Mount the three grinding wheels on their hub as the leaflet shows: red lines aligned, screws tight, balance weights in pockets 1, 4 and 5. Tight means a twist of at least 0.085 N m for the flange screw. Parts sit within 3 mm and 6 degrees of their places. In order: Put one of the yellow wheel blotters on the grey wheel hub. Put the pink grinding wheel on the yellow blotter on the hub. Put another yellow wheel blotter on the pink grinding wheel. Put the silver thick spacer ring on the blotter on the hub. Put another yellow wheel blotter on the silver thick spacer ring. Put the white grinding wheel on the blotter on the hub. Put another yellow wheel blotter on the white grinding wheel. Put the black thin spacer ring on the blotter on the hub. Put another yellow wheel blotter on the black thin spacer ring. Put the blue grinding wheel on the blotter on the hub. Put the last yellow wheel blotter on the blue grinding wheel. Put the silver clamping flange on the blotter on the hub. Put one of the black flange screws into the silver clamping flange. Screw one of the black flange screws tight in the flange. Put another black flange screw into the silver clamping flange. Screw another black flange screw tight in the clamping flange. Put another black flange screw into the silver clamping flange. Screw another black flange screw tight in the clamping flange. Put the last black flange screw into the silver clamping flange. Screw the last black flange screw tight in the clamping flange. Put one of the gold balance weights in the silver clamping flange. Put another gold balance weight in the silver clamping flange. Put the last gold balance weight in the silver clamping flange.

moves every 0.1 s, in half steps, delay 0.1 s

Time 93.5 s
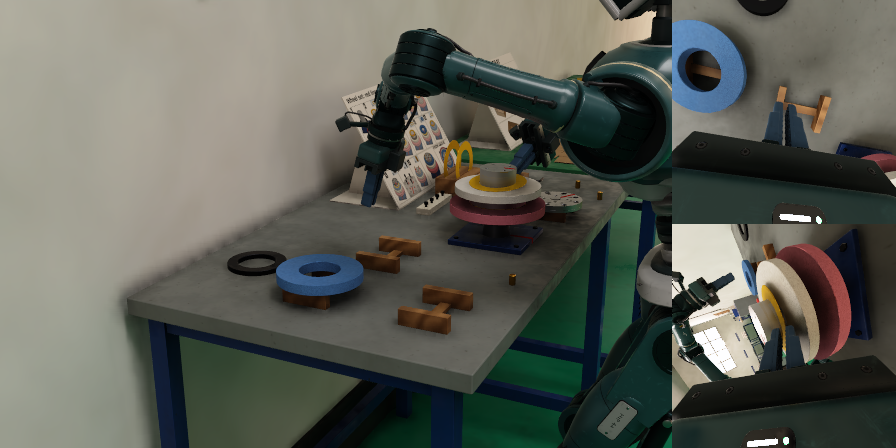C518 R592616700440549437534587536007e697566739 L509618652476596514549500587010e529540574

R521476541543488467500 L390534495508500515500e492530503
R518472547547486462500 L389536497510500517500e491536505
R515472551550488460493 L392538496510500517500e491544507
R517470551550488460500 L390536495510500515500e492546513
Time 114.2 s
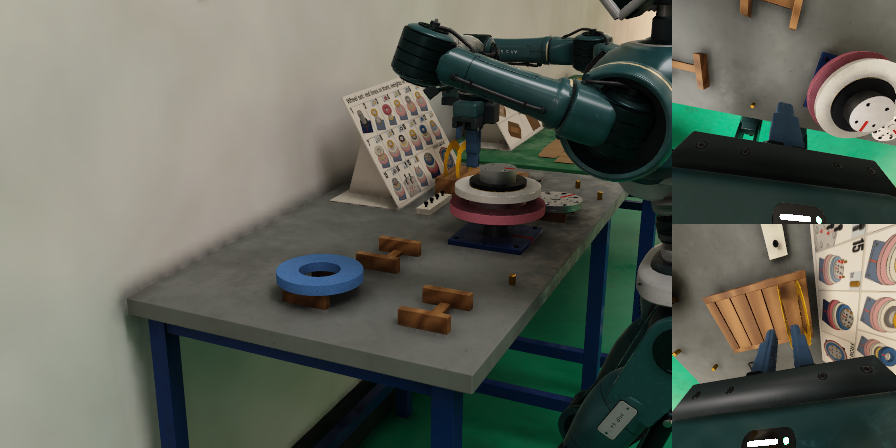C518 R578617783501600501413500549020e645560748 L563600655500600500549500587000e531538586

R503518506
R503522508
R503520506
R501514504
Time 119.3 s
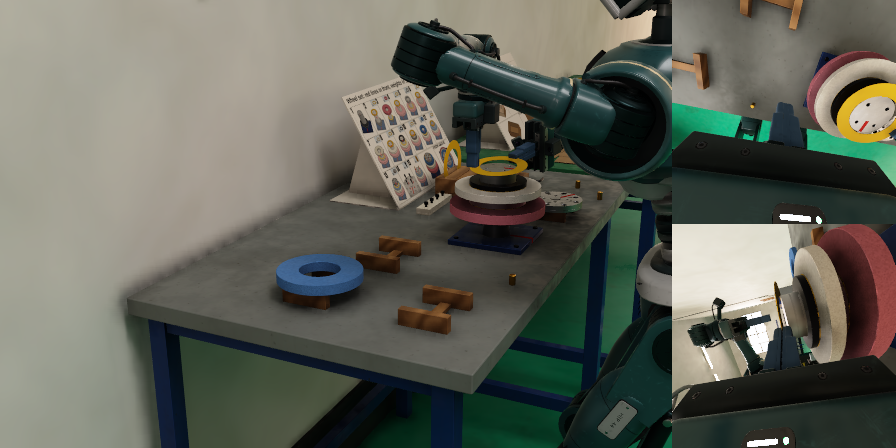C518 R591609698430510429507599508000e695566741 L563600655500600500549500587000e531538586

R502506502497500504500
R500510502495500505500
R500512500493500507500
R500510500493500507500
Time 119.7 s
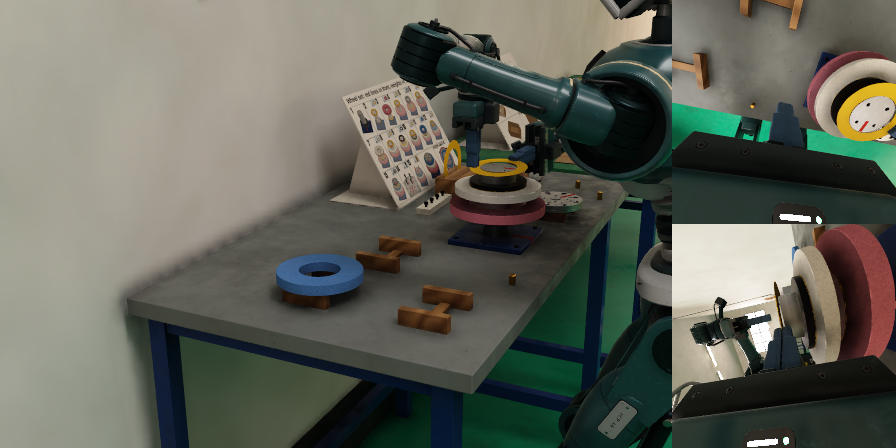C518 R591610698430506429504600505000e694567742 L563600655500600500549499587000e531538586

R500508500495500505500
R500508500496500503500
hold
hold
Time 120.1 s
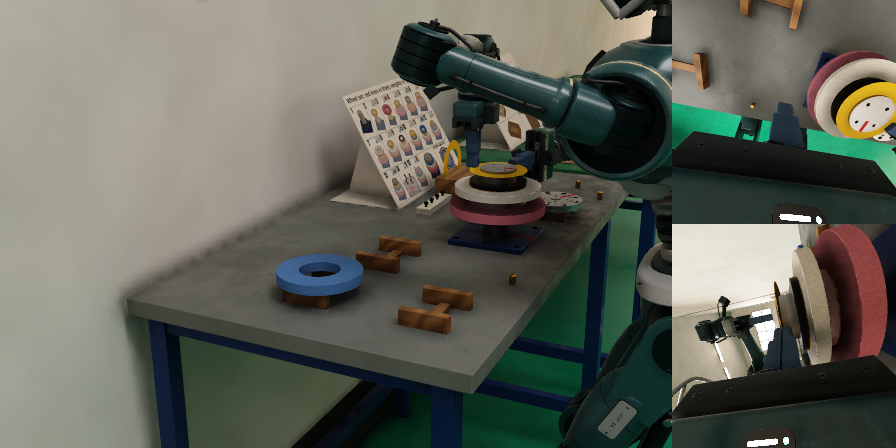C518 R591612698430501429501600501000e691568743 L563600655500600500549499587000e531538586

R500500500500500502500
hold
hold
R500500500503500496510 L494502499
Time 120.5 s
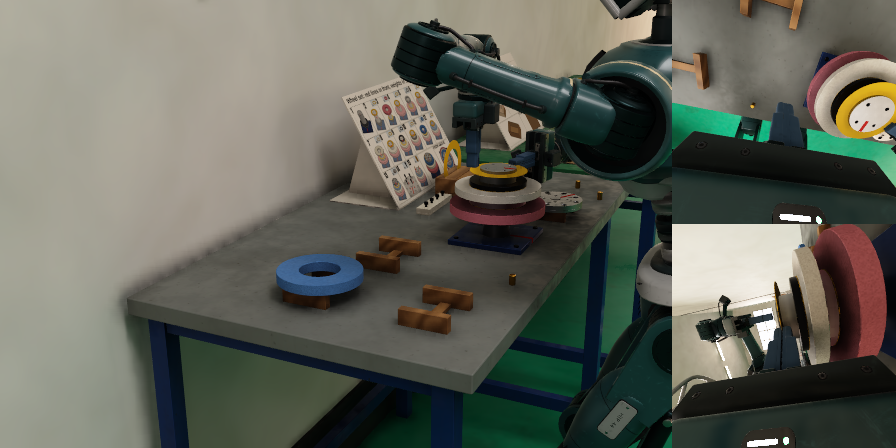C518 R591612698430500429500600500000e691569743 L563600655500600500549500587000e531538586

R500500500507500493509 L484504498500502502500
R500500498512500487500 L470508498502502502500
R500502498519500482500 L458512496502502502500
R500504500523500477500 L446516495504504503500
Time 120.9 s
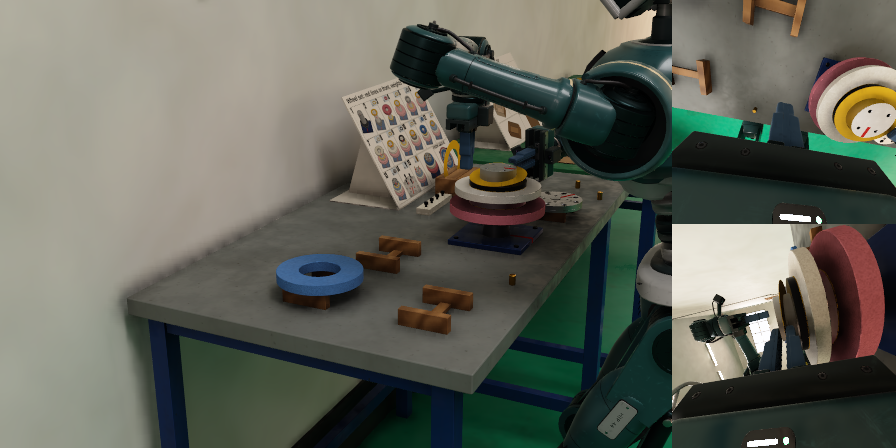C518 R591613697430509429506600507008e692567742 L558601654499600501550499587000e531539585

R498506500526500473500 L438518496503504504500
R500508500528500471500 L434520495503504504500
R501506504528500473500 L434518495503504504500
R512502514523500477500 L434518495503504504500
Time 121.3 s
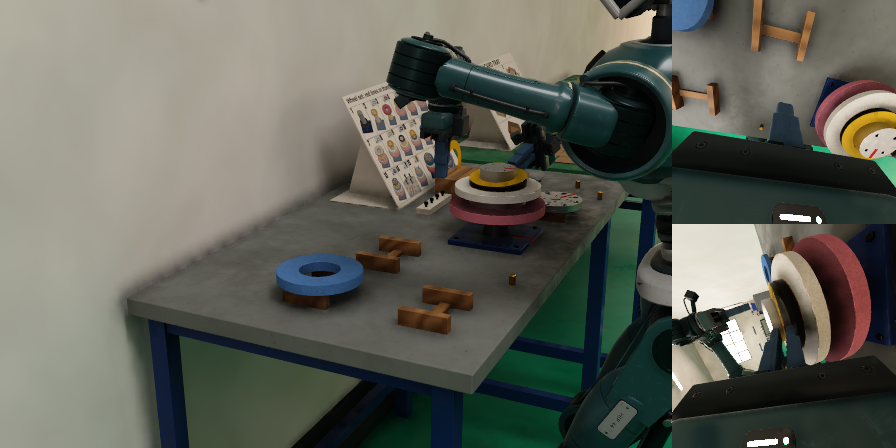C518 R591614697435536433524593526008e696565740 L546605653497600503552499585000e529542580

R517496521517502482500 L436518495503506504500
R500480516516502484500 L436520495505506505500
R473462504520502485500 L436520495505504505500
R443452492524502485500 L432520495503504504500
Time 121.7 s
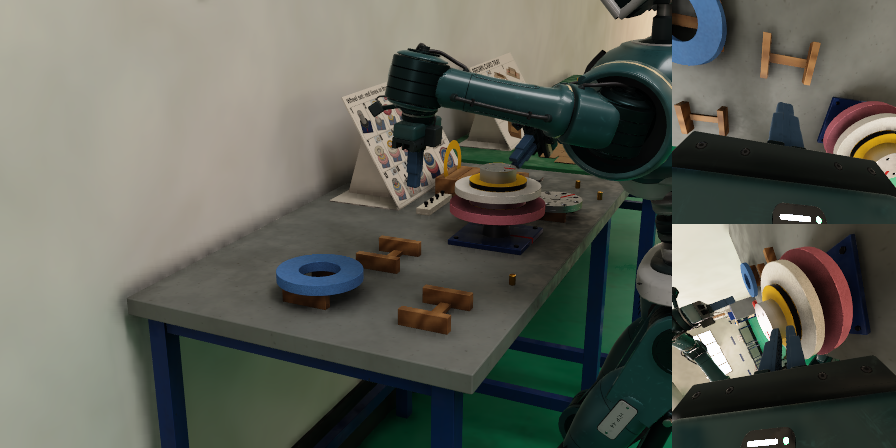C518 R592611701440553440536585538008e698563739 L532609652494600507556498583000e527546575

R421452485524504485500 L434518495503504504500
R408460482526504483500e375502546 L434518495503504504500e497512492
R402470481526504483492e355488539 L434518493503504504500e498512486
R398484478526504483500e345478526 L434520495505504505500e498516488
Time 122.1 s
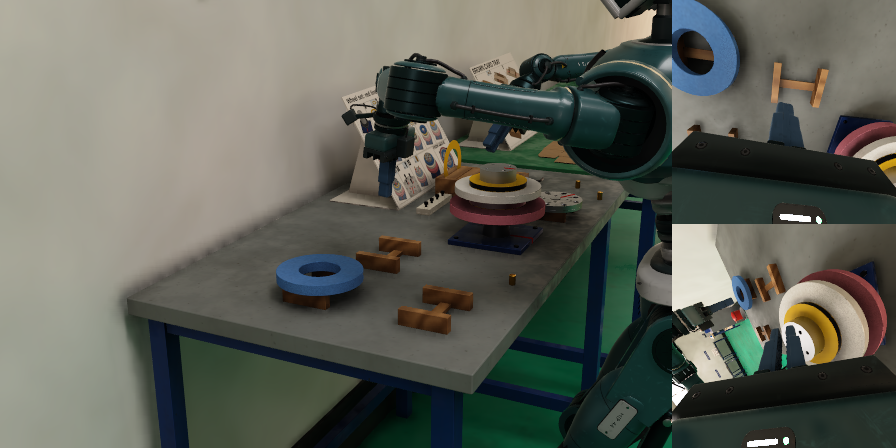C518 R575602697446570453546572553008e680566747 L518613651491599509558498581000e527549572

R396498478526504483500 L434520495505504505500e497518492
R394502478526504485500 L434518495503504504500e499512496
R394508478526504485500 L436518493503504504500
R396516478526504485500 L436518495503504504500
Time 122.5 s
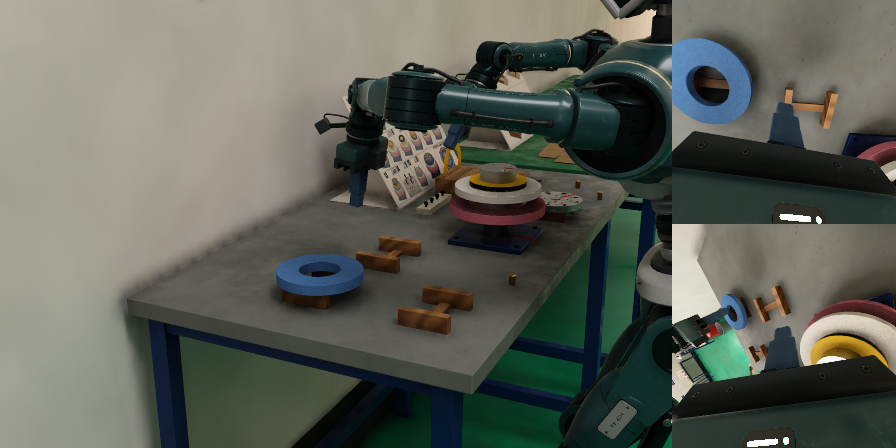C518 R553601693454583468554555564000e648561749 L504617650489599512560497580000e526553570

R398524478528504486500 L434518495503504504500
R402536479528504484500 L434518497505504505500
R408548482526504483500 L436518495505504505500
R410558482526504485500 L436518495503504504500
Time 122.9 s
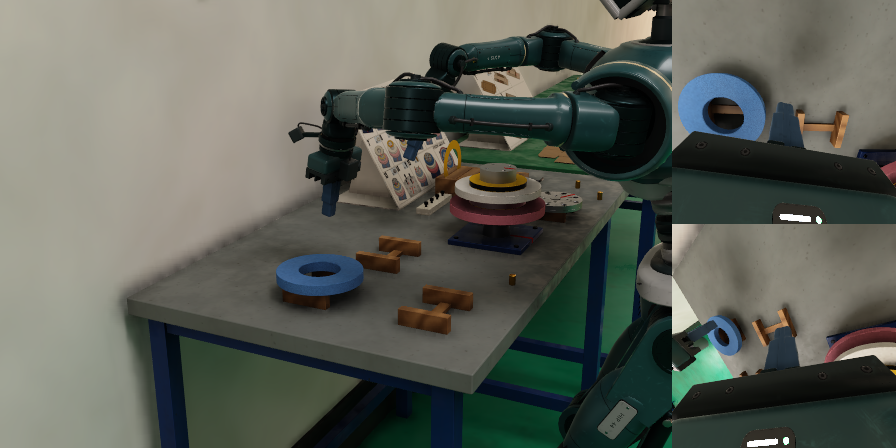C518 R532607688463592487561534572000e619556738 L490621649486598516563496578000e526556571

R413566484526504485500 L436518495503504504500
R415572485526502483500 L442516496503504504500
R419570487524502485500 L450514495503504504500
R437556489520502489500 L466510497
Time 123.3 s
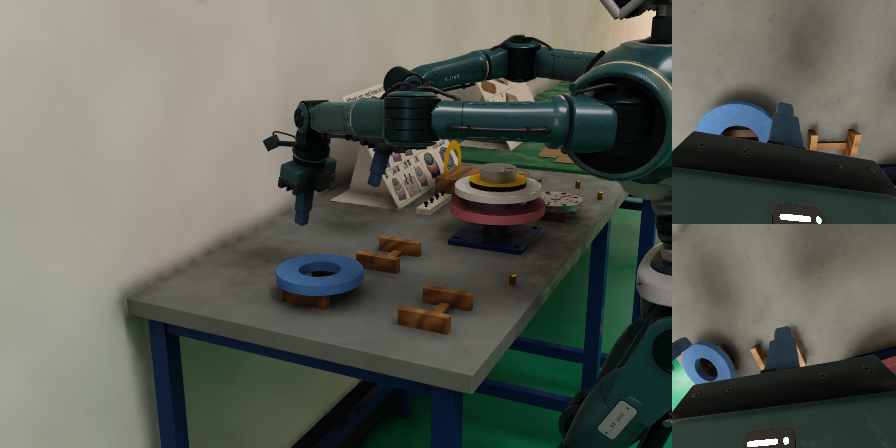C518 R514620684474596506565513575000e597559719 L478625648484597519565496576000e525560574

R459540492513502492500 L480504499502502502500
R480522497506500497500 L492500501
hold
hold
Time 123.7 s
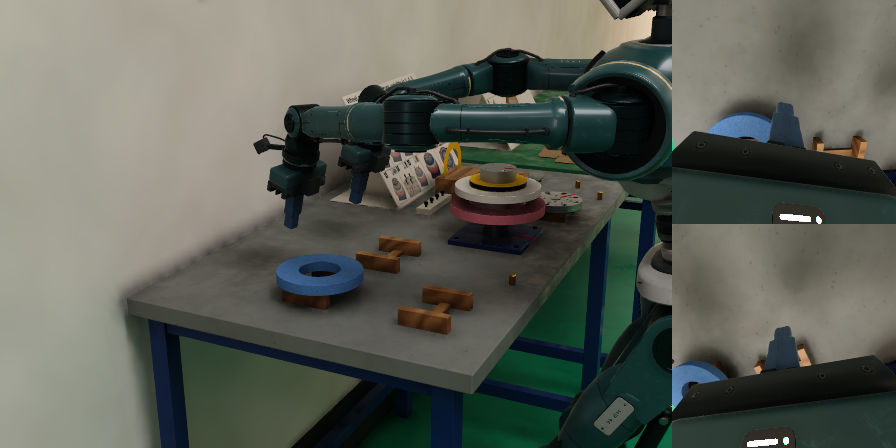C518 R506627682479597515566503575000e587563702 L474626647483597520566496575000e525562575

R500502502
hold
B500500501
B497504511
B491509528
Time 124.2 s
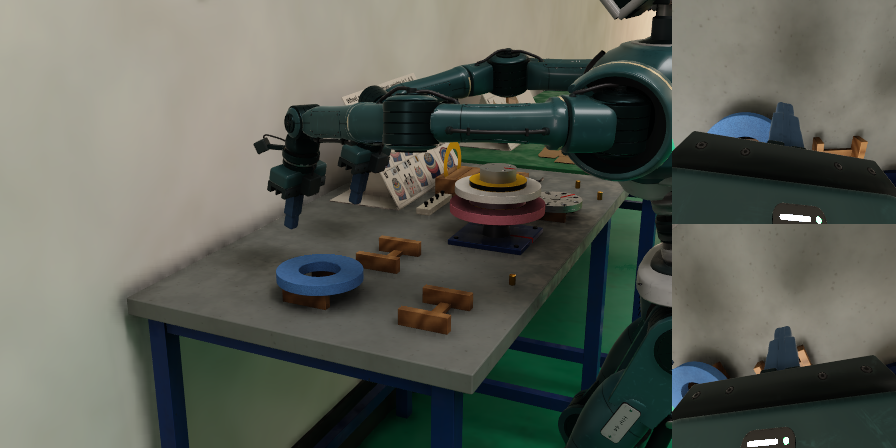C518 R506627683478597515566503575000e587563702 L474626647483597520566496575000e525562575

B485515546
R501498492502500500500 B482517556
B482518557
R500500502 B485515547
